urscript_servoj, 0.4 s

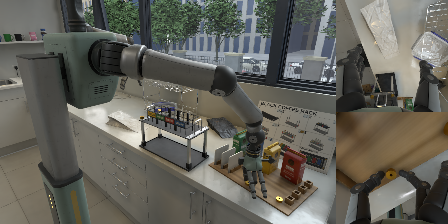R joints 76 58 -123 61 -46 13 -127, 489 -565 26, 0 0 -100, -66 -75 -1, 32, tips 0 -26 145, 23 102 129, 0 24 146, -23 102 129. L joints 120 48 -134 84 -71 22 -70, 575 415 310, 0 0 -100, 98 -20 0, 126, tips 0 76 145, 23 -74 147, 0 -74 147, -23 -74 147. Torso joints 870. Base. Camera -325 -874 661, 66 67 -34, 71 -71 -2
servoj([1.3296, 1.0066, -2.1478, 1.0702, -0.7980, 0.2285, -2.2241]) # right
rq_move(191) # right
set_thumb([0.000, -0.026, 0.145]) # right
set_index([0.023, 0.102, 0.129]) # right
set_middle([0.000, 0.024, 0.146]) # right
set_ring([-0.023, 0.102, 0.129]) # right
servoj([2.0876, 0.8360, -2.3340, 1.4591, -1.2461, 0.3761, -1.2162]) # left
rq_move(0) # left
set_thumb([0.000, 0.076, 0.145]) # left
set_index([0.023, -0.074, 0.147]) # left
set_middle([0.000, -0.074, 0.147]) # left
set_ring([-0.023, -0.074, 0.147]) # left
set_torso([0.870])
set_base([0.000, 0.000, 0.0000])

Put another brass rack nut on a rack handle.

rq_move(216) # right
set_thumb([0.000, -0.018, 0.145]) # right
set_index([0.023, 0.103, 0.129]) # right
set_middle([0.000, 0.017, 0.146]) # right
servoj([2.0872, 0.8351, -2.3340, 1.4579, -1.2461, 0.3768, -1.2165]) # left
set_base([0.000, 0.000, 0.0001])
